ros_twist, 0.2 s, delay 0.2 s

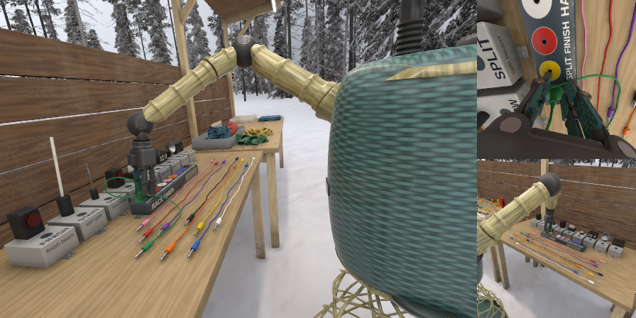R 810 -73 74, 4 13 -99, -94 35 1, 28. Base. Camera 251 591 368, 28 -92 -26, -96 -26 -9

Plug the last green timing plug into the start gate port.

twist: {linear: {x: -0.008, y: -0.020, z: 0.058}, angular: {x: 0.00, y: 0.00, z: 0.00}}
gripper: {position: 0.028}
cmd_vel: {linear: {x: 0.000, y: 0.000}, angular: {z: 0.00}}
